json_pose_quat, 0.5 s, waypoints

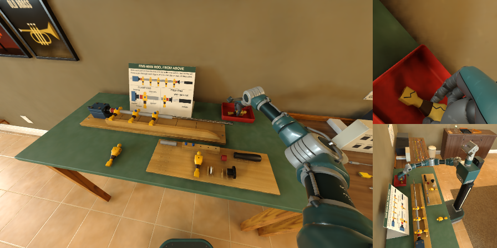R 759 -327 27, 4 -11 -99, 100 -1 4, 11, tips 15 28 124, 15 64 125, 7 45 63, -10 43 56, -22 41 51. Base. Head 0 44. Camera 137 -5 530, 72 0 -70, 0 -100 0
{"arm": {"position": [0.759, -0.327, 0.027], "rotation": [0.054, 0.710, 0.702, -0.025], "gripper": 0.011, "thumb": [0.015, 0.028, 0.124], "index": [0.015, 0.064, 0.125], "middle": [0.007, 0.045, 0.063], "ring": [-0.010, 0.043, 0.056], "little": [-0.022, 0.041, 0.051]}, "base": [0.000, 0.000, 0.000], "head": [-0.002, 0.768]}

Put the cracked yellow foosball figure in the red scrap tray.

{"arm": {"position": [0.759, -0.327, 0.020], "rotation": [0.052, 0.710, 0.702, -0.023], "gripper": 0.000, "thumb": [0.016, 0.043, 0.120], "index": [0.018, 0.050, 0.121], "little": [-0.021, 0.041, 0.051]}}
